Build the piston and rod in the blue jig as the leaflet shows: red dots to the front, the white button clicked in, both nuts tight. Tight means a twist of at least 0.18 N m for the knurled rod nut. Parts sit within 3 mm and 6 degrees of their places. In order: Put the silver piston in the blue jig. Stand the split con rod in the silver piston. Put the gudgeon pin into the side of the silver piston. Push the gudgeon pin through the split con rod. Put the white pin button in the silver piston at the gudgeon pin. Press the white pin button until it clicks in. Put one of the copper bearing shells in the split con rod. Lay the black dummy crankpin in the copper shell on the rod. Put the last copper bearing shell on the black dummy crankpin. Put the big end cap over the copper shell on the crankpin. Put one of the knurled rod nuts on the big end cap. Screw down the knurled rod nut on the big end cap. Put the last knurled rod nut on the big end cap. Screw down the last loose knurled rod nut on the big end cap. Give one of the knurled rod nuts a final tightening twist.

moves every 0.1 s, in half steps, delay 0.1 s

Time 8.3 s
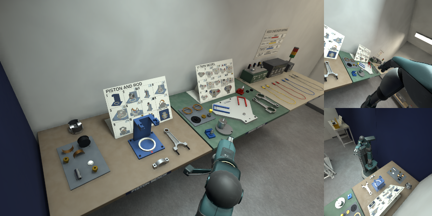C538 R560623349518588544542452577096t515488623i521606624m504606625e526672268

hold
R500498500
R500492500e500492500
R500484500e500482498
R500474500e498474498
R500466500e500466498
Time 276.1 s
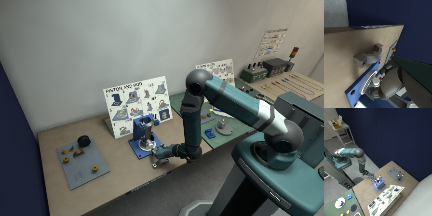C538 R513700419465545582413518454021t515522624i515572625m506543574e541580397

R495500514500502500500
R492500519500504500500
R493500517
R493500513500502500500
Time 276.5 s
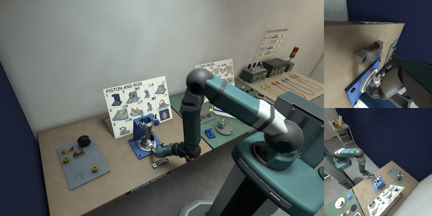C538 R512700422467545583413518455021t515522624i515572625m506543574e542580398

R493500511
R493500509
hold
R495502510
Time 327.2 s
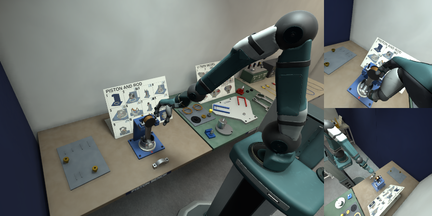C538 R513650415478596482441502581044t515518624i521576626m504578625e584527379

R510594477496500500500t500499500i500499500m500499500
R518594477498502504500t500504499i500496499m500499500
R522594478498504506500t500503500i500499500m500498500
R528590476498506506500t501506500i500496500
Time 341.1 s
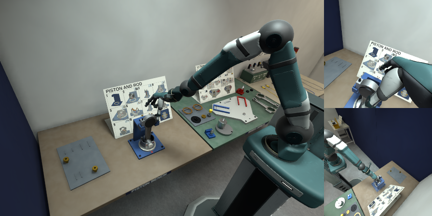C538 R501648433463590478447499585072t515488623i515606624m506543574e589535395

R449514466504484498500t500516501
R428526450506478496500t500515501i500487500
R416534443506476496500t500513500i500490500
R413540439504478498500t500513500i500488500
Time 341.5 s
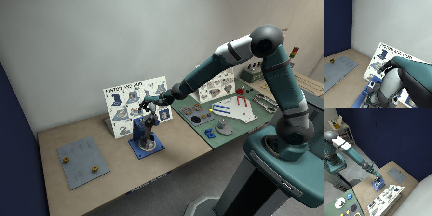C538 R488653424469592476435497576043t515506625i515586625m506543574e580541394

R415544437502480500500t500513500i500488500
R417550437502482498500t500501500i500499500
R421554439500484498500t500506499i500494499m500500498
R421558439500486500500t500502500i500497500m500501500
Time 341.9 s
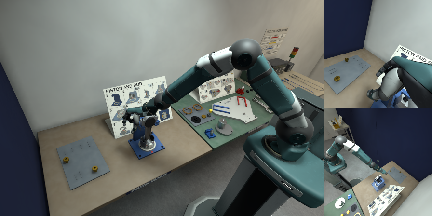C538 R471663411474593474425498567030t515515624i515576625m506543574e567553391

R423558438500486500500t500503500
R423558438500486498500t500502500i500498500m500500501
R423558440502486498500t501509499i501491498m500500498
R422560442502486498500t500502500i500498500m500499500
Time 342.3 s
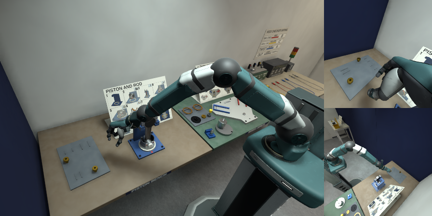C538 R454675399479594472419499558021t515521624i516570625m506544574e555569387

R424562442502486498500i500503500m500500501
R430562444502488498500i499505501
R440562451502488498500
R462560471
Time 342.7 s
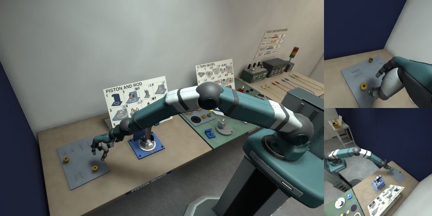C538 R440689387484595472413501550023t515521624i515573625m506544575e548591382

R485556489
R498534498
R500512500500500502500
hold
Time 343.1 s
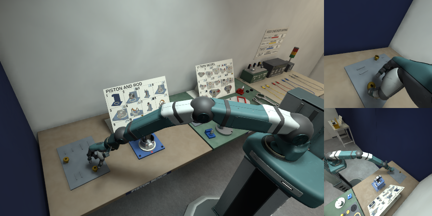C538 R438696386484595472413500549023t515520624i515573626m506544575e546599381

hold
R500506500504494498500
R500514498508488497500
R498524496508488497500
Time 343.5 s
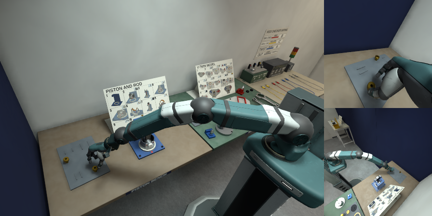C538 R438698386486596474411500546023t515520624i515573626m506544575e546601381

R498530496506492496500
R498528496
R498522496
R498514498
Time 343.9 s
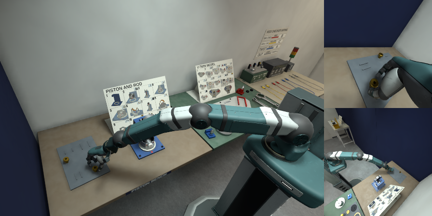C538 R438703385489597476409500542023t515520624i515573626m506544575e546608381

hold
hold
hold
Rt500506500i500494500
hold
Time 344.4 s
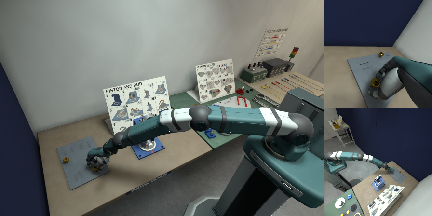C538 R437704385489596476409500542021t515522624i515572626m506544575e546609381

Rt500505500i500494500
Rt500504500i500494500
Rt500504500i500494500
Rt500504500i501494500
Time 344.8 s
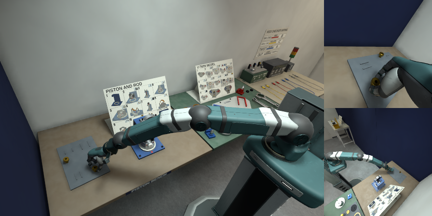C538 R437704385489596476409500542012t515527625i515565626m506544575e546609381

Rt500503499i501496499
Rt500508498i501492497m500500497
Rt501513496i502487495
Rm500500497
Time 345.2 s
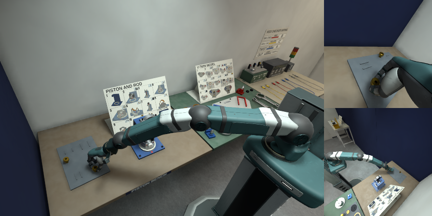C538 R437704385489596476409500542011t515528624i516563625m507544572e546609381

Rt501514496i502487496m500500497
Rm500500497
Rm500500497
Rm500500497
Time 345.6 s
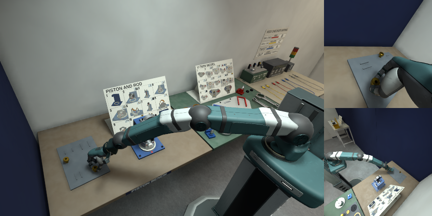C538 R437704385489596476409500542011t515528624i516563625m507544569e546609381

hold
Rt502513497m500500497
hold
R500498498m500500497
R500484498
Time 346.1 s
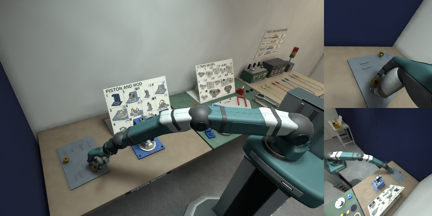C538 R437704385489596476409500542011t515528624i516563625m507544565e546609381

R504466502
R515444511500502500500m500501499
R530430521500504500500
R548426532498508500500
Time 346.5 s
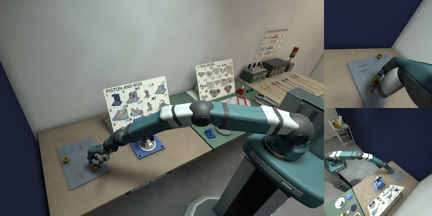C538 R439696386488596476410499543011t516528624i516563625m507545563e547595382

R561426541498510500500
R569428546498512500500
R571428544496512498500
R571428544496514498500
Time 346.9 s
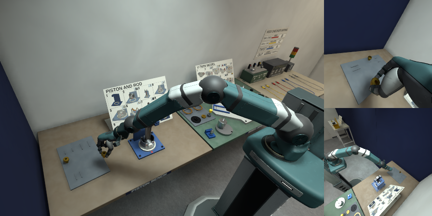C538 R452680394485596476413499550011t516528624i516563625m507545563e554571385

R571428544496514498500
R573428544496514498500
R571428544498512498500
R570430548498512498500
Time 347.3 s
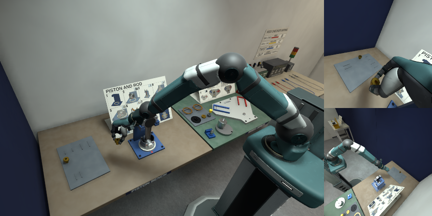C538 R467665403483595475419501558011t516528624i516563625m507545563e565553388

R572432550498512498500
R572436554500512498500
R574440558500512498500
R573446562502512498500
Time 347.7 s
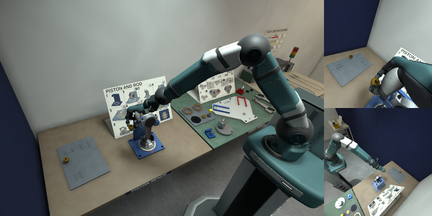C538 R482651414481595476424501565011t516528624i516563625m507545563e579540390

R575452566502512498500
R574458572504512496500
R574466574504512496500
R567482568504512498500
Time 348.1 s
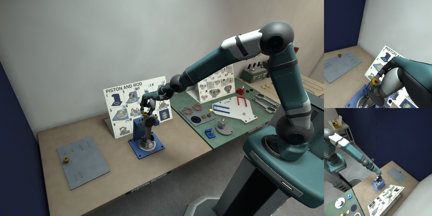C538 R497642427480596480431500572011t516528624i516563625m507545563e591533392

R554500556504510498500
R533522535
R513534517
R502526506
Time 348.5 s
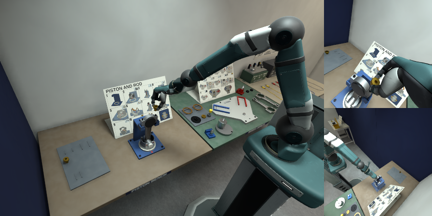C538 R507643436480596483435499576011t516528624i516563625m507545563e593532394

hold
hold
hold
R502506500502500502500
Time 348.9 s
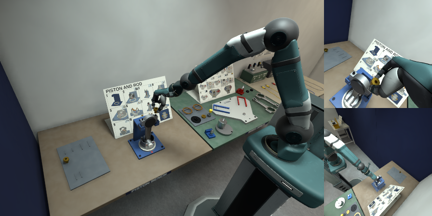C538 R507645437480597483435499576011t516528624i516563625m507545563e592533395

R504512500504498504500
R504514498
R502514498
R500514500
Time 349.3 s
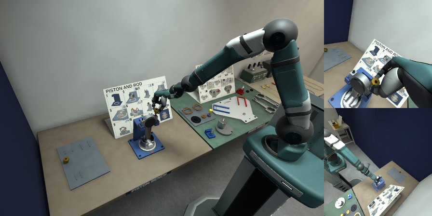C538 R507648437478596485434497575011t516528624i516563625m507545563e591534395

R500512500500500500500
hold
R502502500
hold
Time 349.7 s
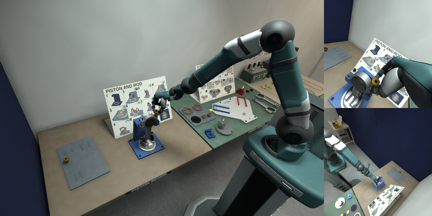C538 R507649437478596485434497575011t516528624i516563625m507545563e590534396

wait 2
Rt501507498i501494498
R502500500t500499500i500499500
R504500496504492496500t500498500i500502500
R507500493509484491500t500496500i500504500
R509500491511482489500t500490500i500510500m500499503
R511500489511482491500t499479500i500523499m500499507
